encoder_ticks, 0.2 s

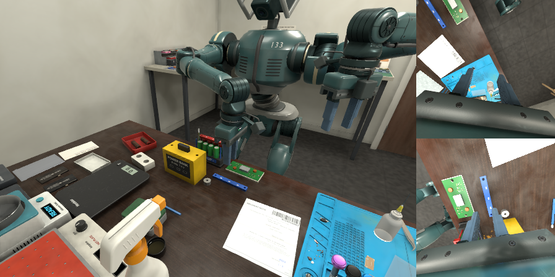R joints 89 -6 -96 61 -88 85 -24, 494 85 90, -1 0 -100, 100 0 -1, 26. L joints 133 65 -122 110 -71 91 -90, 403 324 231, 0 0 -100, -76 65 0, 50. Torso joints 309. Base. Camera 950 316 436, -72 -49 -48, -57 82 0
3061,1984,955,2737,1051,3012,1775,26,3564,2792,654,3305,1235,3089,1018,50,309,0,0,2048

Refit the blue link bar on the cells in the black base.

3023,1952,935,2676,1029,2977,1750,26,3564,2793,654,3305,1235,3089,1018,50,309,0,0,2048
